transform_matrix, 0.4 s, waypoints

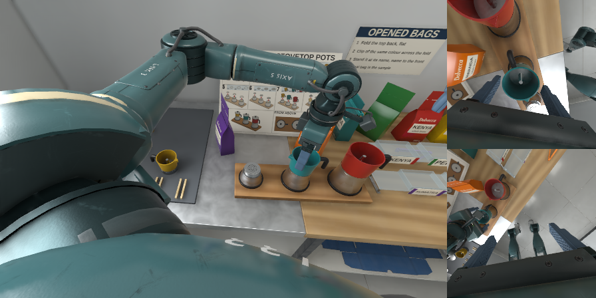R 478 -54 376, 0 0 -100, 0 -100 0, 110. L 489 148 142, 0 0 -100, -98 -18 0, 84. Base. Head 45 47. Camera 86 56 537, 48 48 -73, 71 -71 0
right matrix: 1.000 0.000 -0.001 0.478 0.000 -1.000 0.000 -0.054 -0.001 0.000 -1.000 0.376; gripper: 0.110
left matrix: 0.176 -0.984 -0.001 0.489 -0.984 -0.176 -0.004 0.148 0.004 0.002 -1.000 0.142; gripper: 0.084
base: 0.000 0.000 0.000
head: 0.786 0.819

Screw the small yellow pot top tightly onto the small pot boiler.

right matrix: 1.000 0.000 0.000 0.478 0.000 -1.000 0.000 -0.054 0.000 0.000 -1.000 0.376
left matrix: 0.535 -0.845 0.003 0.470 -0.845 -0.535 -0.005 0.189 0.006 0.000 -1.000 0.193; gripper: 0.076
